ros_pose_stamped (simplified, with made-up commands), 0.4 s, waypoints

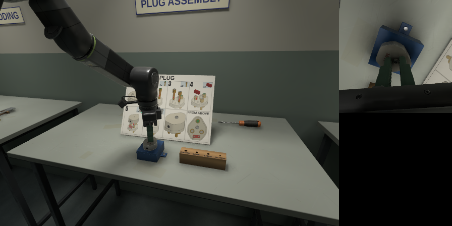R 637 -99 76, 0 0 -100, 84 54 0, 13. Base. Camera 130 -383 417, 86 34 -39, 36 -93 -3
pose: {position: {x: 0.6367, y: -0.0986, z: 0.0762}, orientation: {x: -0.480, y: -0.877, z: -0.001, w: 0.000}}
gripper: {position: 0.0128}
base: {forward: 0.0000, left: 0.0000, turn_left: 0.000}

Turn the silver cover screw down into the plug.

pose: {position: {x: 0.6364, y: -0.0985, z: 0.0763}, orientation: {x: -0.511, y: -0.860, z: -0.001, w: 0.000}}
gripper: {position: 0.0004}
